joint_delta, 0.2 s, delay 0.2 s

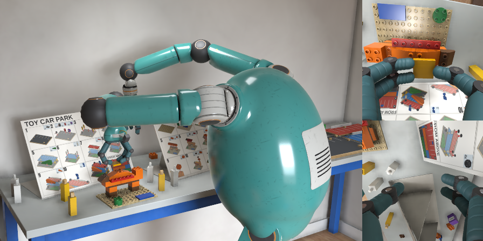R joints 125 22 -118 56 131 -74 66, 569 -15 204, -3 -8 -100, 94 -35 0, 57, tips 0 -38 145, 12 37 146, -12 37 146. L joints 83 61 -69 105 -96 85 136, 473 188 129, 1 0 -100, 28 96 0, 25, tips 0 23 130, 12 -19 131, -12 -19 131. Torso joints 454. Base. Camera -663 1362 714, 57 -79 -25, -81 -59 3

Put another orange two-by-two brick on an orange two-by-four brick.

R466576481456502497399501t500500500i500500500m500500500 L498483494503488497515485t500496498i500502499m500503499 B500500500
